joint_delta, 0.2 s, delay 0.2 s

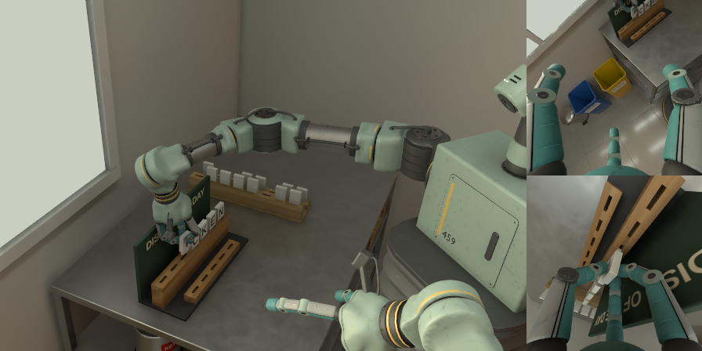R joints 84 51 -88 64 129 -126 109, 517 -470 138, -25 -10 -96, 61 -79 -7, 9, tips 0 -19 147, 8 6 145, -7 6 146. L joints 72 41 -44 119 -118 91 -108, 491 69 363, 30 -70 -64, -90 -44 5, 142, tips 0 82 147, 71 -41 147, -71 -41 147. Torso joints 454. Base. Camera 840 519 991, -40 -74 -54, -90 44 6

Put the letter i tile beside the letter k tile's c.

R485506506514469526494491t500504498i499498498m503495497 B500500500
